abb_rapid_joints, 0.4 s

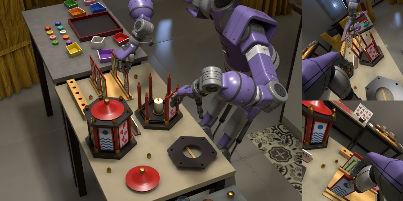R joints 132 46 -125 124 47 -61 94, 487 -137 109, 0 0 -100, 100 2 0, 0, tips 16 42 124, 22 58 125, 5 57 123, -10 40 66. L joints 51 67 2 99 103 -99 -48, 415 364 223, 0 0 -100, -36 93 0, 96, tips 15 12 123, 21 -106 124, 4 -106 125, -13 -107 122. Torso joints 446. Base. Camera 1036 1502 1270, -30 -73 -61, -92 39 -2
T_ROB_R: MoveAbsJ [131.9,45.7,-124.6,124.3,46.8,-61.1,93.6], vmax, fine, tool0;
T_ROB_R: g_MoveTo 0.1;
T_ROB_R: Set_thumb [16.4,42.3,123.8];
T_ROB_R: Set_index [21.8,57.7,124.9];
T_ROB_R: Set_middle [4.5,57.1,123.4];
T_ROB_R: Set_ring [-9.9,40.3,66.1];
T_ROB_L: MoveAbsJ [50.5,66.8,2.2,99.5,103.3,-99.2,-48.4], vmax, fine, tool0;
T_ROB_L: g_MoveTo 96.0;
T_ROB_L: Set_thumb [15.0,12.0,123.1];
T_ROB_L: Set_index [21.1,-105.7,124.2];
T_ROB_L: Set_middle [4.0,-106.2,125.3];
T_ROB_L: Set_ring [-12.5,-106.9,121.5];
Set_torso [445.9];
Set_base [0.0,0.0,0.0];

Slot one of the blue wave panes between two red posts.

T_ROB_R: MoveAbsJ [137.6,46.7,-123.3,125.5,54.1,-62.2,89.8], vmax, fine, tool0;
T_ROB_R: g_MoveTo 0.0;
T_ROB_R: Set_thumb [16.5,56.2,118.0];
T_ROB_R: Set_index [21.4,52.4,123.2];
T_ROB_R: Set_middle [4.8,49.7,119.6];
T_ROB_R: Set_ring [-9.9,40.4,65.6];
T_ROB_L: MoveAbsJ [50.2,66.7,2.1,99.4,103.1,-99.1,-48.6], vmax, fine, tool0;
Set_torso [447.4];
Set_base [-0.1,0.1,0.0];
